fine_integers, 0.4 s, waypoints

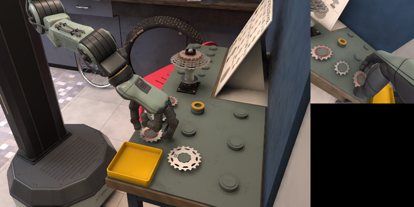R 702 -158 30, 0 -1 -100, 98 21 -1, 64, tips 19 14 149, 31 97 150, 8 98 150, -14 49 80. Camera 1033 -659 530, -44 69 -57, 85 52 -3
70153,-15780,2962,19687,24412,-188,6444,1945,1386,14907,3069,9721,15005,839,9759,15002,-1364,4862,7953

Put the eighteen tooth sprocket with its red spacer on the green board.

70050,-13975,17597,20047,24168,-232,6373,1946,1516,14898,3064,9716,15022,834,9717,15012,-1362,4876,7984
